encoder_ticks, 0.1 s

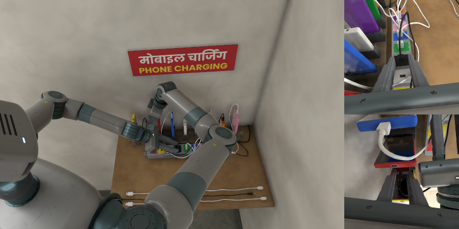R joints 68 14 -79 76 84 -71 -43, 647 72 996, -7 41 -91, -99 -17 0, 26. L joints 65 24 -106 96 28 -25 42, 609 -79 908, 35 -65 -67, -90 -44 -4, 32. Torso joints 888. Base. Camera -13 -384 1962, 59 29 -76, 38 -92 -6
2822,2206,1144,2910,3008,1244,1562,26,2790,2323,839,3139,2369,1761,2521,32,888,0,0,2048

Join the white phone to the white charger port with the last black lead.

2847,2245,1130,3005,2987,1215,1629,26,2859,2339,807,3216,2422,1701,2536,32,888,0,0,2048
